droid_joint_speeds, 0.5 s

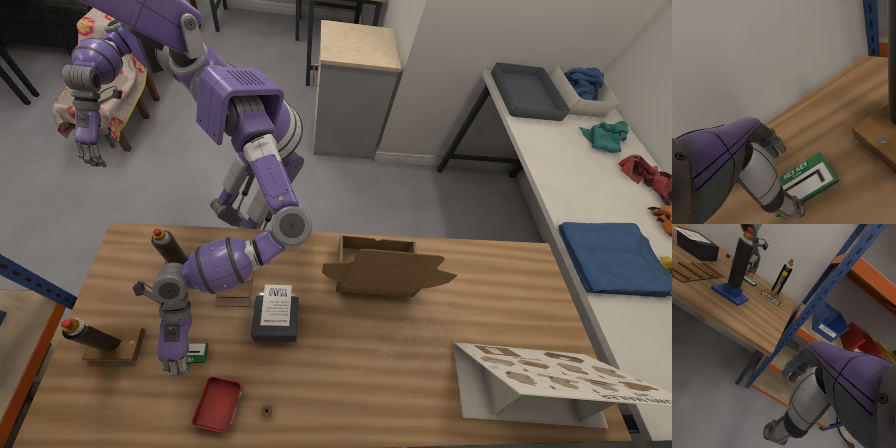R joints 28 70 -13 140 64 -60 7, 362 -193 120, 0 1 -100, 71 71 0, 68, tips 15 5 124, 21 88 125, 4 88 125, -12 88 122. L joints 47 69 -32 100 32 -73 79, 490 476 55, 1 1 -100, -64 -76 -1, 70, tips 15 -4 125, 21 -89 125, 4 -89 125, -13 -90 122. Torso joints 418. Base. Camera 372 782 937, -43 -32 -84, -73 67 12

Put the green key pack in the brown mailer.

[0.01, -0.01, -0.01, 0.00, 0.00, -0.01, 0.00, 0.30, 0.000, 0.000, 0.000, 0.000, 0.000, 0.000, 0.000, 0.000, 0.000, 0.000, 0.000, 0.000, -0.03, -0.16, -0.05, -0.16, -0.15, 0.09, 0.03, 0.56, 0.000, -0.025, -0.001, 0.000, 0.026, 0.000, 0.000, 0.023, 0.000, 0.000, 0.029, 0.000, 0.000, 0.000, 0.000, 0.000]
